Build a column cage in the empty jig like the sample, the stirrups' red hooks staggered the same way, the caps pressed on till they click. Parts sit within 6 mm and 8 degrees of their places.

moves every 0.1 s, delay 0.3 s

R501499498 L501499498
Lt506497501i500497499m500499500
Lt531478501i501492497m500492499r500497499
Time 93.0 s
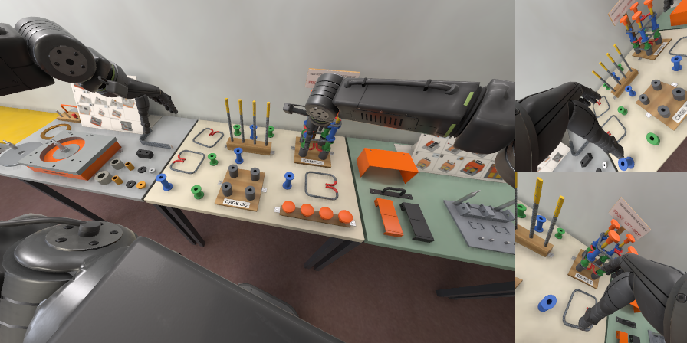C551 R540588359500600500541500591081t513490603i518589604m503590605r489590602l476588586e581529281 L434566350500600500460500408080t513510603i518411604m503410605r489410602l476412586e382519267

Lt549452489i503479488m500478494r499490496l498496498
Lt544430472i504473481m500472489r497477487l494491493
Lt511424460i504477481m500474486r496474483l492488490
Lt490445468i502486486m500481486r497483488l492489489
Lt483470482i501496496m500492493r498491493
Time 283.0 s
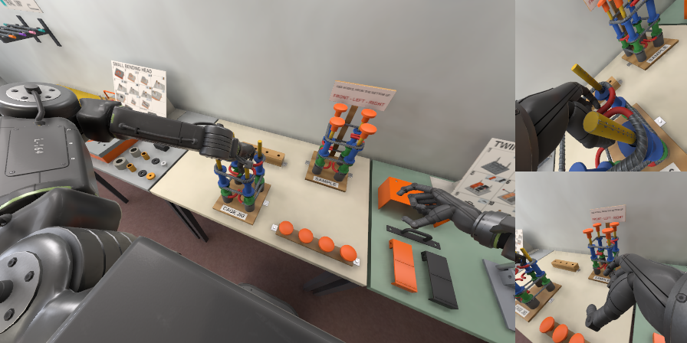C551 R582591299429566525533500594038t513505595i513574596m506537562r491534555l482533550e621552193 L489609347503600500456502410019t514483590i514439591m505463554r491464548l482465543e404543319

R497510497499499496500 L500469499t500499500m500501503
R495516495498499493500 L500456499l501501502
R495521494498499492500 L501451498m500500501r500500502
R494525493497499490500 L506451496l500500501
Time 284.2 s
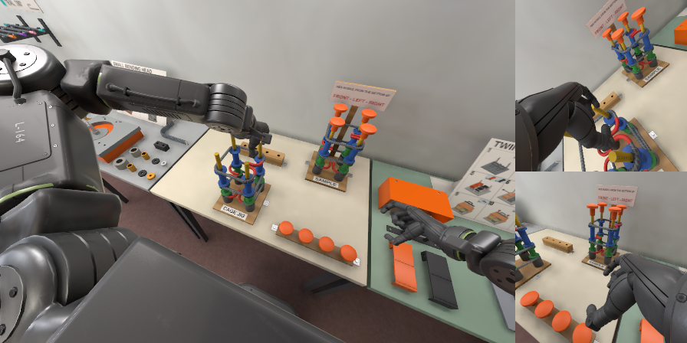C551 R579609295445582517530500596038t513505595i513574596m506537562r491534555l482533550e622554197 L501586340504600499454502411021t513484591i514437591m505463562r492467555l482468550e413531322

R494534490497498488500 L533550459498503498500e564514517
R493534491497498488500 L530553461498503498500e563522513
R492533491497498488500 L528555462499503498500e564525509
R490530493497499488500 L527557464499502498500e563531505
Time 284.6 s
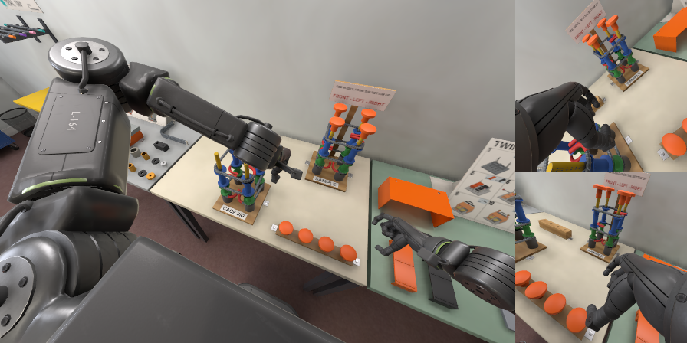C551 R578621292455589513527500596038t513505595i513574596m506537562r491534555l482533550e622556200 L516598326506600498452501412021t513484591i514437591m505463562r492467555l482468550e433532330

R489527494497499489500 L526558466499503498500e558538501
R489522495498499490500 L526559469498503497500e550545498
R490518496498498491500 L524557473498503497500e540550494
R491514498499499493500 L520550480498503497500e528545493
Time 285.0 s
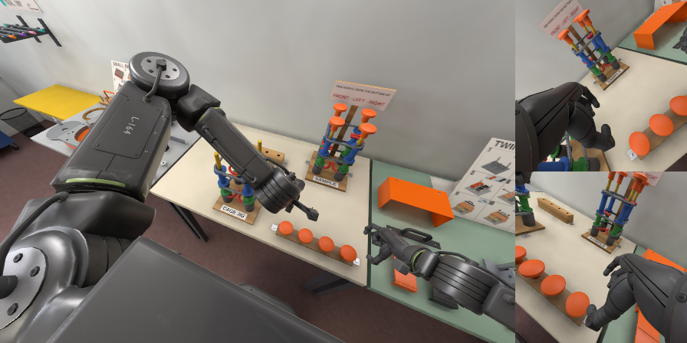C551 R576632289467594508525500597038t513505595i513574596m506537562r491534555l482533550e622560205 L526616314507600497450501414021t513484591i514437591m505463562r492467555l482468550e454539334

R492510498499499495500 L515539486e517540493
L508524493e507525496
Le502513498
hold
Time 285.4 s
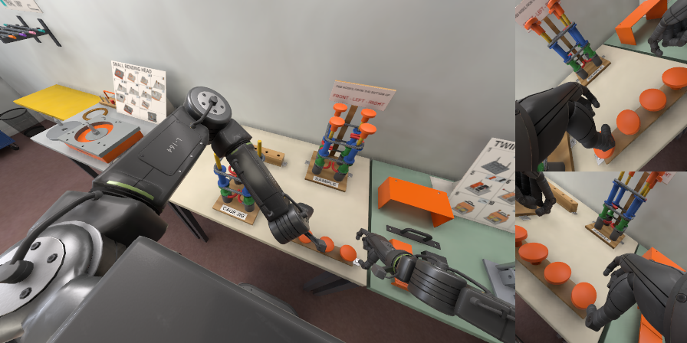C551 R574639287477597506524500597038t513505595i513574596m506537562r491534555l482533550e622564211 L534635304509599494447500415021t513484591i514437591m505463562r492467555l482468550e469555332

hold
R499500500
hold
hold
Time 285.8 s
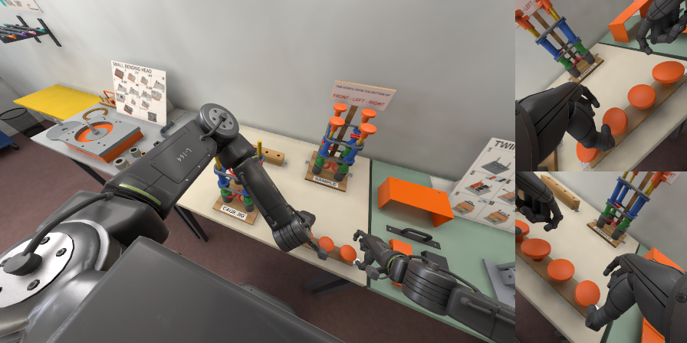C551 R573641287480598505523500597038t513505595i513574596m506537562r491534555l482533550e622565212 L537641303510599494446500416021t513484591i514437591m505463562r492467555l482468550e472561331

L499499501
hold
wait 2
Lt500504500i500497500
Lt499509501i499491502
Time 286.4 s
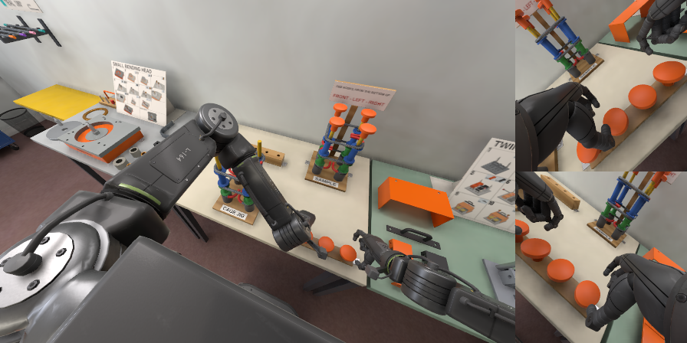C551 R573641287480598505523500597038t513505595i513574596m506537562r491534555l482533550e622565212 L537641303510599494446500416021t513484591i514437591m505463562r492467555l482468550e471561331

Lt499511505i499490505
hold
Lt500504503
hold
hold
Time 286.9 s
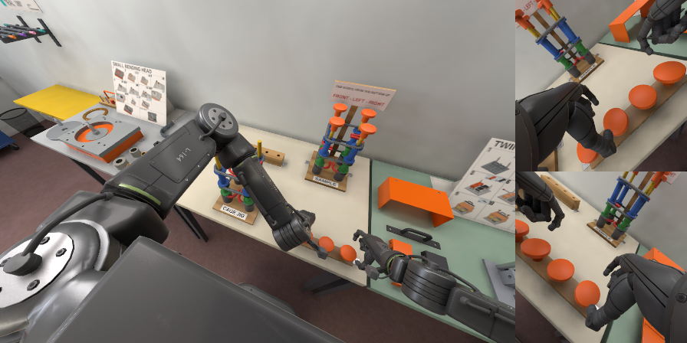C551 R573641287480598505523500597038t513505595i513574596m506537562r491534555l482533550e622565212 L537641303510599494446500416034t513492594i513428595m505463562r492467555l482468550e471561331

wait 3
R498501500 L499502499
R495508500 L501509498
R493515501500500499500 L503516496500501500500
R493519501 L503520496
R494519501 L502520497e499522496
R496518500 L500518498e495523496
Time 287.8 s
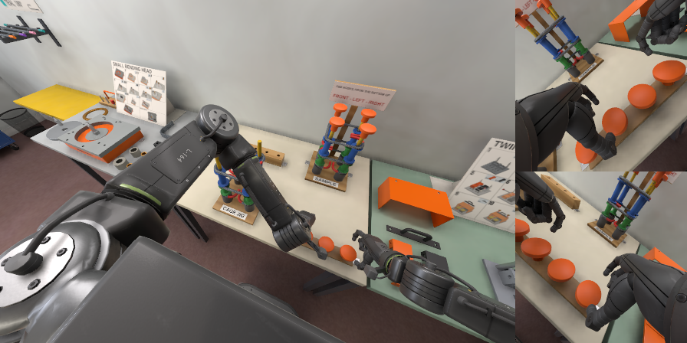C551 R572642287480598505523500597038t513505595i513574596m506537562r491534555l482533550e622565213 L537643303510599494446500416037t513495595i512427596m505463562r492467555l482468550e472562331

R497516499 L499515499e493521497
R498511499 L499510500
hold
hold
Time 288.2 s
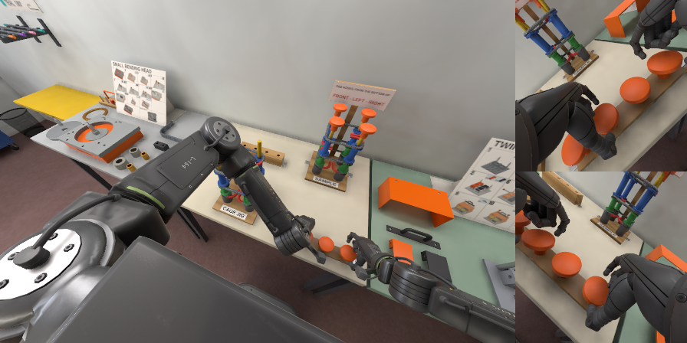C551 R571649288480598505523500597038t513505595i513574596m506537562r491534555l482533550e621570216 L538649302510599493445500416037t513495595i512427596m505463562r492467555l482468550e472568329

hold
Rt500501499i500499499 Li500500499
Rt500506495i500493496 Lt500494495i500506495
Rt501509496i501492497 Lt501491496i501508496
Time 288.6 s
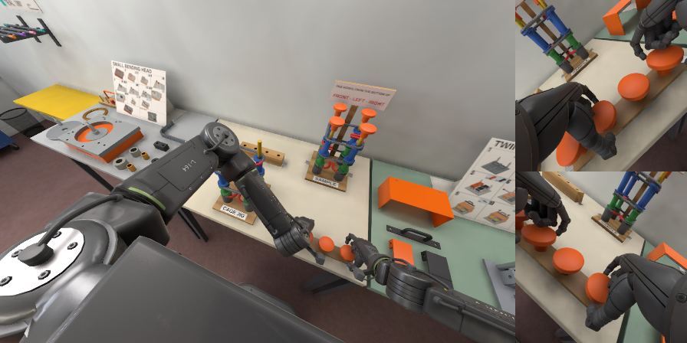C551 R571651288480598505523500597038t513505595i513574596m506537562r491534555l482533550e621571217 L538651302510599494445500416037t513495595i512427596m505463562r492467555l482468550e471571329

Rt500503500i500497500m500500499l500500499 Lt500497500i500502500m500500499r500499499l501499499
Rt500503500i500497499m500500497r500500498l501500498 Lt500496500i501503500m500500497r500500498l501500498
Lr500500497
Rm500500497r500500498l501500498 Lm500500497l500500498
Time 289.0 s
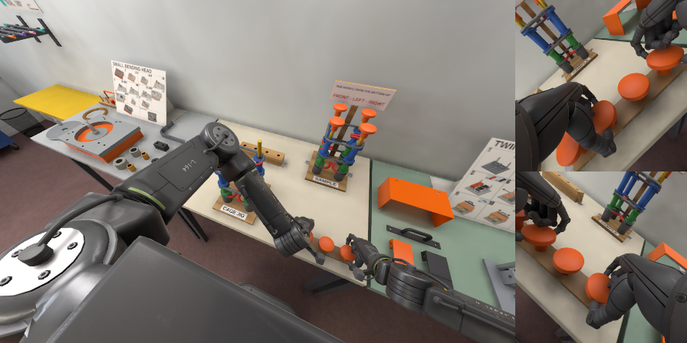C551 R571651288480598505523500597030t513510592i513568593m506537562r491534555l482533550e621571217 L538651302510599494445500416030t513490592i513432593m505463562r492467555l482468550e471571329

Rt500503499m500500497r500500498l500500498 Li500503499m500500497r500500498l500500498
Rt500504498i501496498r500500498 Lr500500498
R499491499t500505498m500500497r500500498l500500498 L499491499m500500497r500500498l501499498
R499479499r500500498 L498478499i500503499r500500498
R498466503t500506498i500494499m500500498r500500498l501501498 L495462503
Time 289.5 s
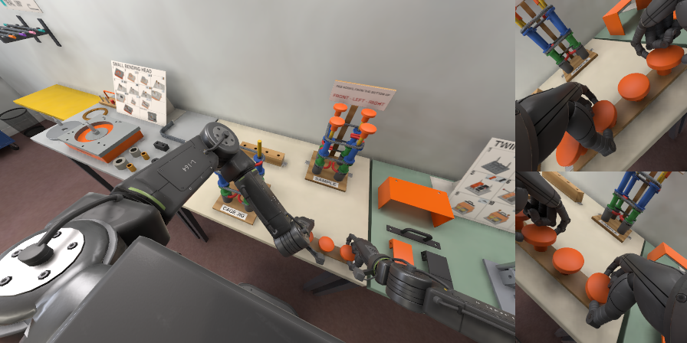C551 R571651288480598505523500597030t513510592i513568592m506537558r491534553l482533547e621571217 L538651302510599494445500416029t513489592i513432593m505463558r492467553l482467547e471571329

R496459509e504481503 L488451510500501500500m500500498r500499498l500499498e480462512
R489455516500501500500 L481445517500502500500e471454513
R482452522t500503499m500501499r500501499l500501499 L475442523500503500500e460449512
R473449524 L473441527500504500500
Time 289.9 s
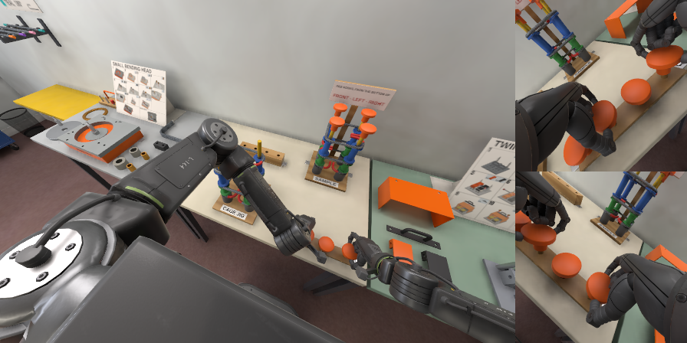C551 R571646288480598505524500597028t513511591i513568591m506537555r492534550l482533545e621569215 L538646302510599494445500416029t513489592i513432593m505463556r492467550l483466545e470568330

R468448524 L472441528500504500500t500497499r500499499e448447503
R464449521 L472442529500504500500e446449497
R461451520 L473442530500503500500e443451492
R459453519 L472442531500503500500e441457486
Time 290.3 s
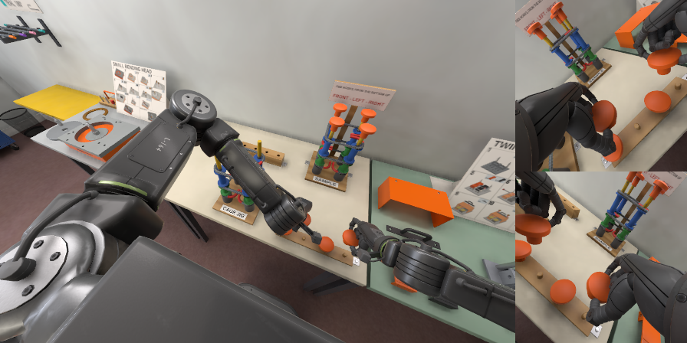C551 R566631294480598505525500597028t514512591i513569592m506537554r492535549l482534544e622563221 L531627309510599493443500418029t513489592i513432593m506463554r492466549l482466544e458553334

R457455519500500500500e483480556 L472443532500503500500e442461481
R454456519e478468560 L470445533500504500500
R452458519e470452560 L470446534
R451460519e464442557 L468448536500503500500
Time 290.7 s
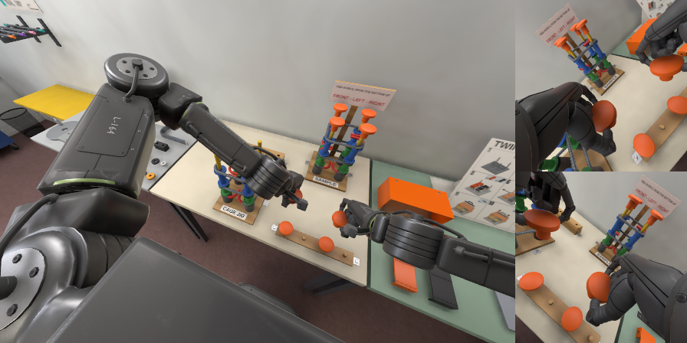C551 R554614302480598505525500597028t514512591i513569592m506538554r492535549l482535544e620559236 L523608319510599493440500420029t513489592i513432593m506463554r492465548l482466544e439536332

R451463520500501500500e456434551 L466451537500503500500
R450464520e449432543 L464454539500504501500
R449467521e444435536 L461459541500504501500
R448469522t498503500i501493499r500501499e445452531 L459466542500504500500
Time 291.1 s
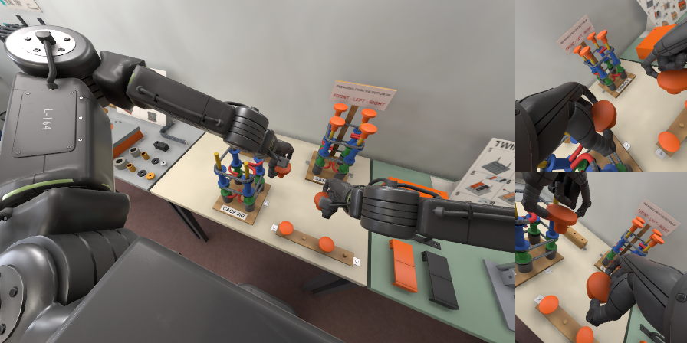C551 R539600308480598505525500597028t514512591i513569592m506538554r492535549l482535544e612545256 L513590331510599492437500422029t513489592i513432593m506463554r492465548l482466544e421527324

R447471524e447468528 L457474542500504500500
R447474525e450483527 L460485537500504500500
R446476525e450490525 L465492531501503501500
R447479525e450494523 L468501527501503501500
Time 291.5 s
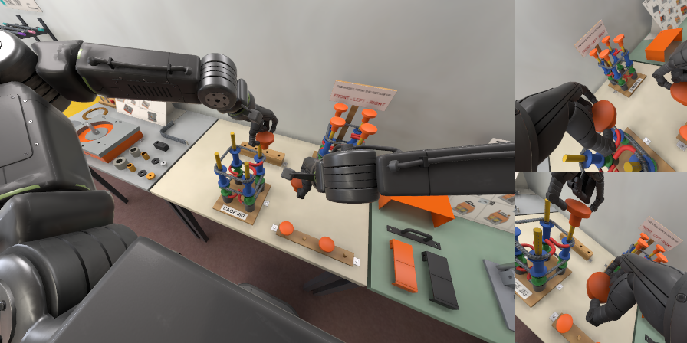C551 R523589316481598505526500597028t513512591i513568592m506538554r492535549l482535544e595524269 L501576345509599491434500425029t513489592i513432593m506463554r492465548l482466544e407527316

R449482525t501505499e451501522 L466507527
R455485523e458507519 L466511526500502500500
R463489519 L468513523500502500500
R476493512 L478511516
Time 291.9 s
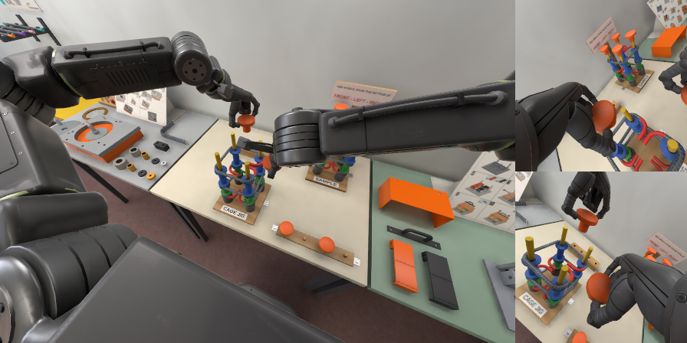C551 R505581325481598505526501597029t512511591i513568592m506538554r492536548l482535544e578519278 L489572356509599491431500428029t513489592i513432593m506463554r492465548l482466544e400532312

R488495506 L488506508501501501500
hold
hold
hold
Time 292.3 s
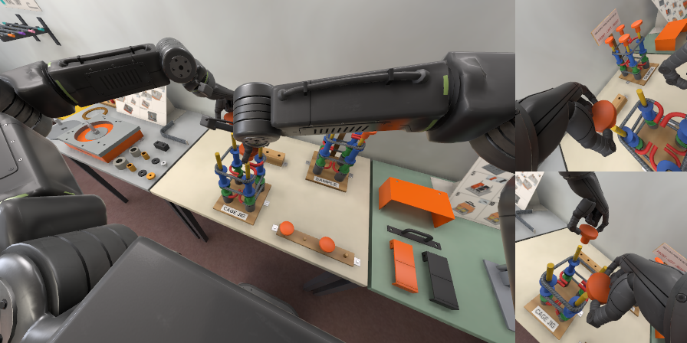C551 R491577332481598504526501597029t513511591i513568592m506538554r492536548l482535544e566520283 L478576365509599490429500430029t513489592i513432593m506463554r492465548l482466544e397536309

hold
L500499499
hold
R502500498 L502498498
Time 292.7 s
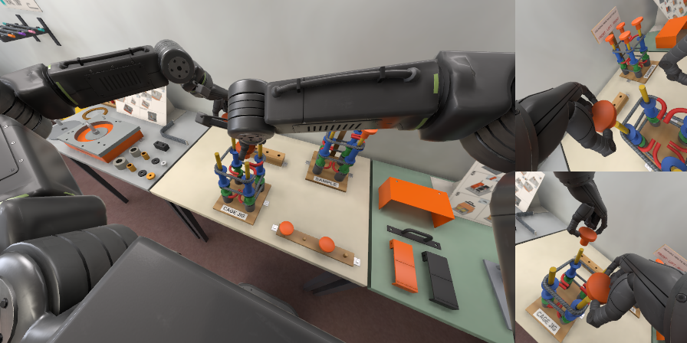C551 R490576333480598505526500597029t513511591i513568592m506538554r492536548l482535544e564520284 L477577366508599491429500430029t513489592i513432593m506463554r492465548l482466544e396537309

R503500497 L503498497
hold
R502499498
hold
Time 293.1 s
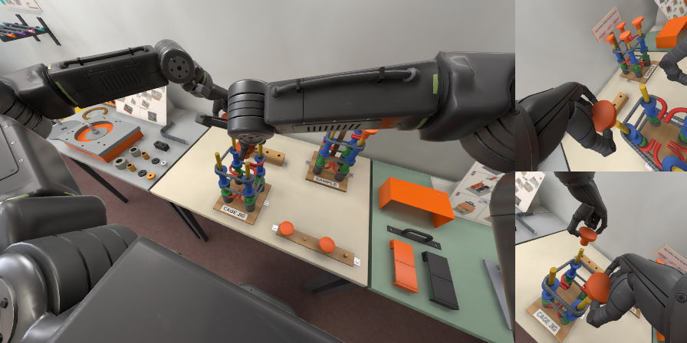C551 R490576333480598505526500597029t513511591i513568592m506538554r492536548l482535544e564520283 L477577366508599491429500430029t513489592i513432593m506463554r492465548l482466544e396537309

hold
R500507498 L501507498
R500515498500501499500 L501514498500500499500
R500518497 L501517498
R500516498e498513506 L500514498
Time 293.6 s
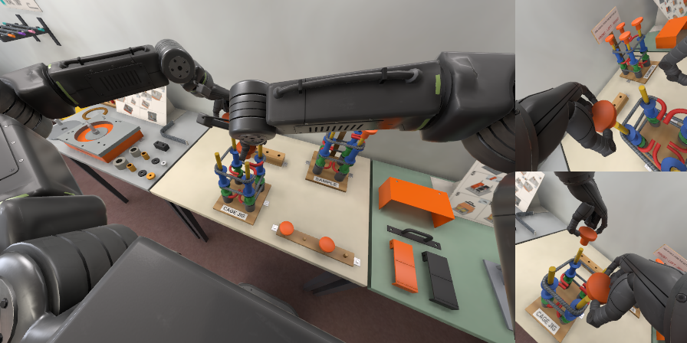C551 R491576333480598505526500597029t513511591i513568592m506538554r492536548l482535544e565520283 L477577366508599491429500430029t513489592i513432593m506463554r492465548l482466544e396537309

R500511498e501516506 L500511498
R501509498e501517506 L501509498
R501506498
L501503498
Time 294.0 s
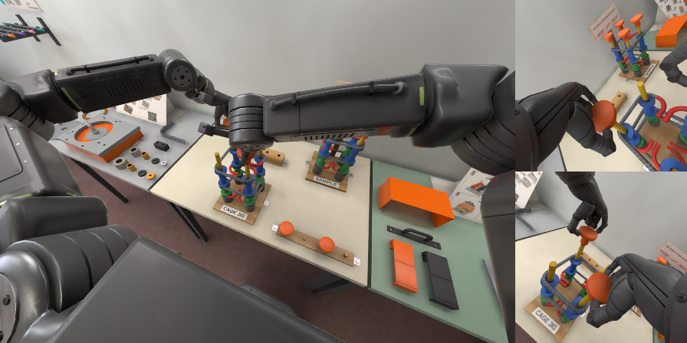C551 R490582332481598505526500596029t513511591i513568592m506538554r492536548l482535544e564523285 L477582366509599491429500430029t513489592i513432593m506463554r492465548l482466544e396538309

hold
hold
hold
hold
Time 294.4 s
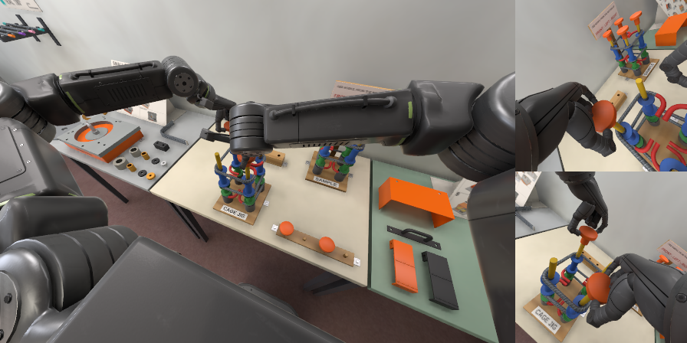C551 R490584332481598505526500596029t513511591i513568592m506538554r492536548l482535544e565527286 L477584365509599491429500430029t513489592i513432593m506463554r492465548l482466544e396539309

R501508499500500499500 L501507499
R501516499 L501515499501500501500
R501520498 L501519499
R501517498e500518505 L501517499501500500500
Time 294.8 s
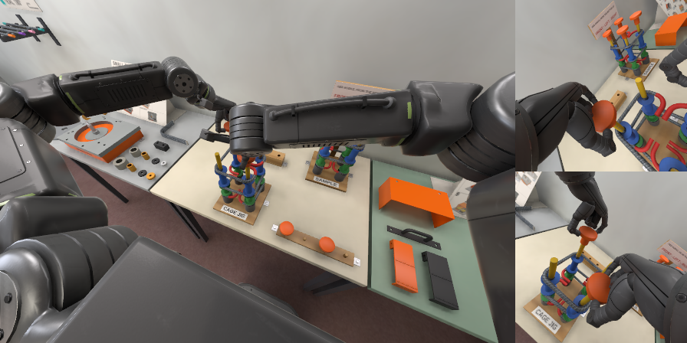C551 R490584332481598505526500596029t513511591i513568592m506538554r492536548l482535544e565527286 L477585365509599491429500430029t513489592i513432593m506463554r492465548l482466544e396539309

R501515498e501520505 L501514498
R501513498e503519504 L500512498
R501515498e499517504 L500514498
R500518499e499514503 L500517499
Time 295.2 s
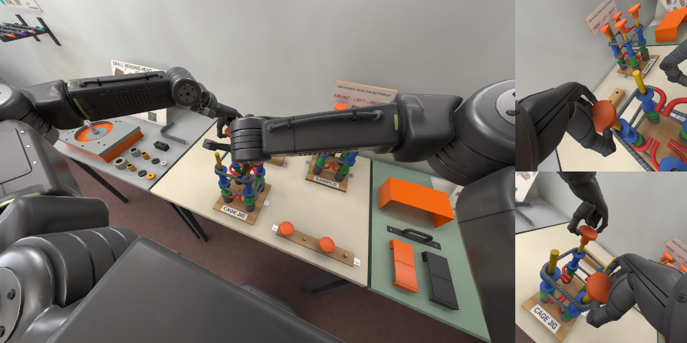C551 R491590332482598505526500596029t513511591i513568592m506538554r492536548l482535544e564530287 L477590366509599491429500430029t513489592i513432592m506463554r492465548l482466544e396540310

L500516500
R500518501
hold
hold
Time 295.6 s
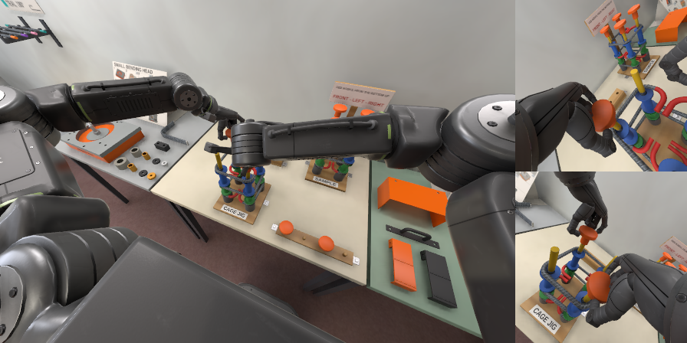C551 R491592334482598507526498596029t513511591i513568591m505538554r492536548l482535544e565535290 L478592367510599494429503430030t513490591i513432592m506463554r492465548l482466544e396541312

Rt499504500i500495500 L499516501t500497500i500502500
Rt500501500i500498500 Lt500499500i500501500
R499517501t500499500i500501500 Lt500501501i500499500
Ri500501500
Rt499498500i500502501 Lt502502503i500498501
Rt500497501i500502502 Lt501503504i500497502
Rt500494505i500505506m500500502r500499501l500500501 Lt500503505i500497503
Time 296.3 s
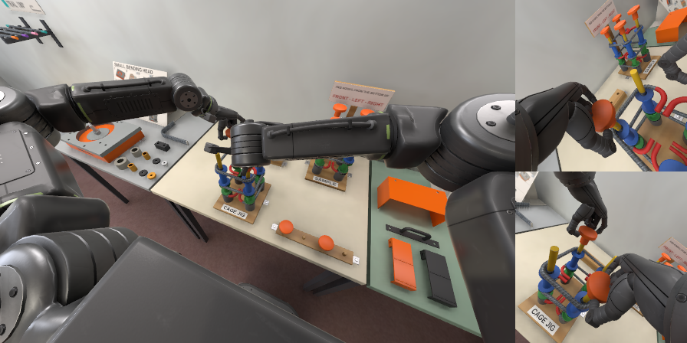C551 R491591334483598508526497596031t514510591i513569591m505538554r492536548l482535544e564535291 L478592368510599495429504430031t513491592i513431592m506463553r492465548l482466544e396541312

Ri500503504r500499504 Lt499501502
Rt499497503m500498506r500500503l500499505 Lt499499499i500499501
Rt499500501m500499506r500500503
R499515501t499501500m500500510l500499503 L498513501
R499504501m500500511r500500502l500500501 L498503501
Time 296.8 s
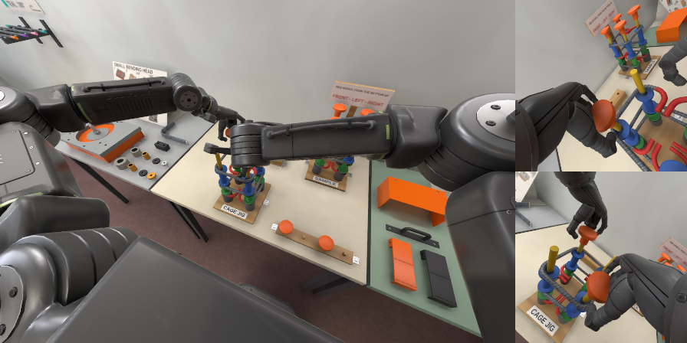C551 R491591334484598508526496596039t514504595i513574596m505538554r492535550l482535545e564535291 L478592368510599495429504430036t513494597i513428595m506463553r492465548l482466544e396541312

R499492501m500501511l500500501 L498490501
R502480501m500501511r500500502 L499477501
R506472499m500502509e508483494 L502466500m500499501
R513477493500499501500m500501503e514478491 L513467491t500501500i500499501m500500503r500500502l500501502
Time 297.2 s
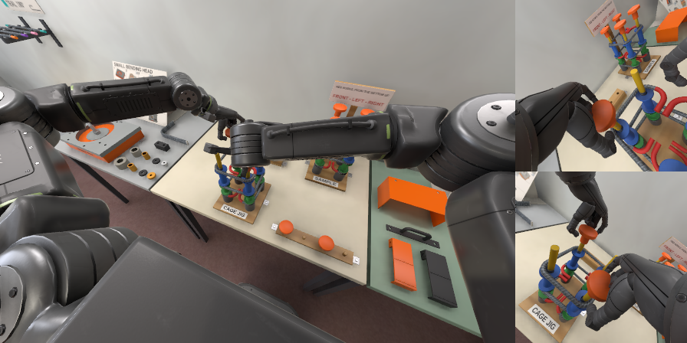C551 R491591333483598507526498596037t513505595i513574596m505536558r492535553l482533549e564535290 L477591367510599494429503430035t513493595i513427595m505463553r492465548l482466544e396541312

R520490487m500500497r500499501e517478489 L526474480t500502500m500500505r500500503l500501503e511482507
R531509484500498500500m500499495l500499501e523478486 L541483470m500500505r500501503
R540522484500497500500m500499495e531487485 L551489465499500500500m500500505r500502503
R548531482500497500500e539499484 L556496459r500502503l500500501
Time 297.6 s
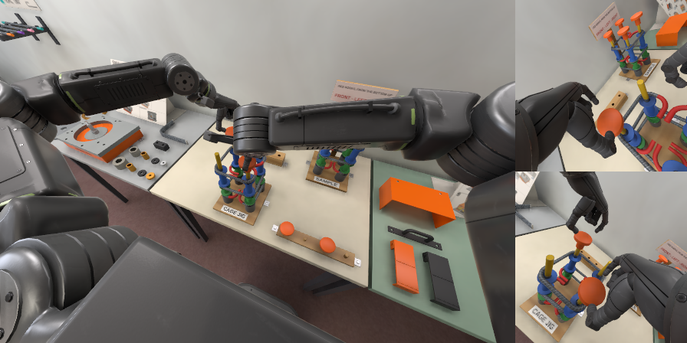C551 R493584331482598505526500597038t513505595i513574596m505537568r492535554l482534549e567530286 L479582365509599492429501430035t513493595i513427595m505463555r492465549l482466545e396539309

R551535479500497500500e544511484 L557503455499500499500m500501503l500500501
R552536477500496500500e547517481 L552513452l500500501
R551536475499496500500e548518478 L547522450499500499500r500500501l500500501
R550536475499495500500e548527475 L540533450l500500501
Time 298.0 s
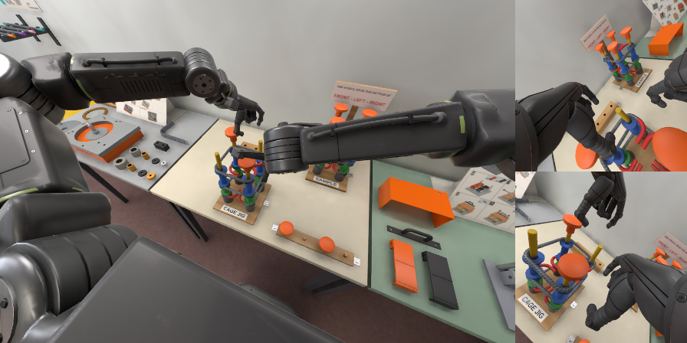C551 R506591327482598505523499597037t513505595i513574596m505536562r492534555l482533550e576525281 L495579354509599491429500430037t513495595i513426596m505463561r492467553l482467547e403532314

R550537475499495500500 L534541451499499498500r500499501l500500501
R550538476500495500500 L528548454r500499501l500501502
R549539475500494500500 L523553456498499498500
R547540473500492500500e538526460 L518557458
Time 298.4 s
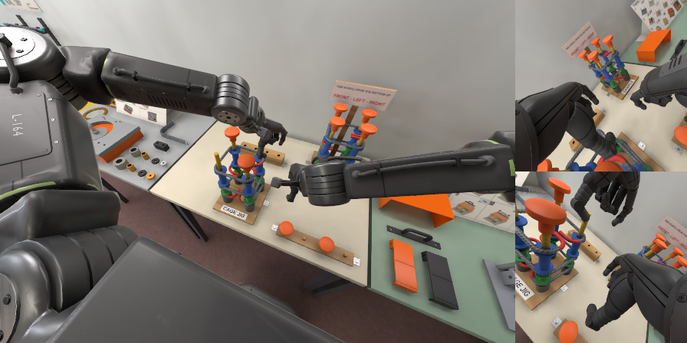C551 R522603319481598504518499598037t513505595i513574596m505536562r492534555l482533550e592531275 L510587338509599491429500430037t513495595i513426596m505464562r492467554l482467548e414527320

R544542471500491500500e535523458 L514560461
R538544468500488500500e532530455 L510562464499500499500
R533546467500487500500 L508564467499500498500
R531547467499486500500e525542448 L506566471499499498500e525556509
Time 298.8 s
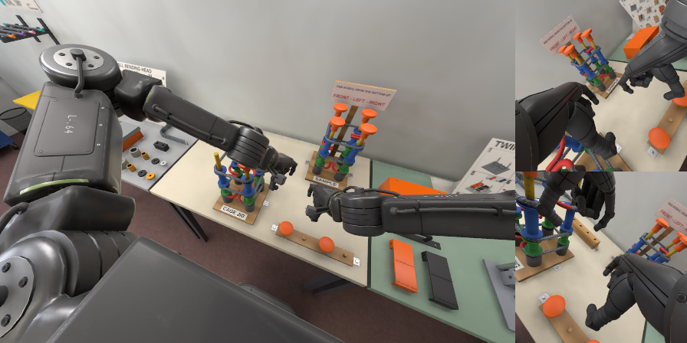C551 R538616311481598503510499599037t513505595i513574596m505536562r492534555l482533550e607541262 L517604324510599489430500429037t513495595i513426596m505464562r492466555l482468550e425533328

R531545470500488499500e520538450 L505565475499499498500e521555504
R528538476500491499500e514529457 L504558482e518549500
R524528482500494500500e509518468 L504547489499500499500e513538497
R514517490 L503529495
